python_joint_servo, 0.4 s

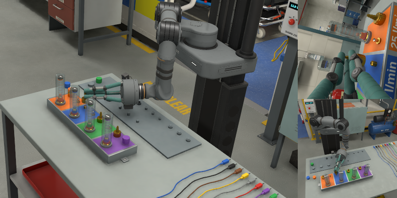R joints 40 -98 78 106 -134 106 2, 616 58 102, 93 -35 -6, -33 -79 -52, 11. Torso joints 773. Base. Camera 1232 1496 990, -46 -74 -50, -87 48 9
arm.servo_j([0.691, -1.718, 1.362, 1.849, -2.339, 1.843, 0.032])
arm.gripper.move(0.011)
torso.move(0.773)
base.move(0.000, 0.000, 0.000)

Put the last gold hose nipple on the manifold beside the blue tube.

arm.servo_j([0.678, -1.706, 1.390, 1.836, -2.352, 1.875, 0.007])
arm.gripper.move(0.007)
